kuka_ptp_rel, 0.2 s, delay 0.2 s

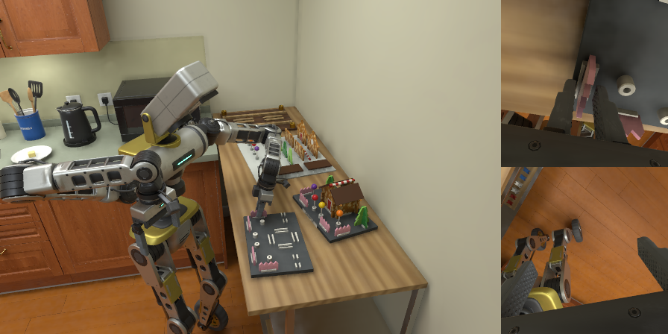R joints 8 121 17 122 -50 93 -144, 288 -319 302, 0 0 -100, 0 -100 0, 110. L joints 60 56 -72 125 -94 90 102, 303 174 46, -20 -14 -97, 58 -82 0, 20. Torso joints 470. Base. Camera 851 -803 914, -44 74 -51, 87 49 -3

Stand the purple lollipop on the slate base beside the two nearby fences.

L: PTP_REL {A1 1.74, A2 0.58, A3 1.49, A4 1.11, A5 2.64, A6 1.78, A7 0.78}
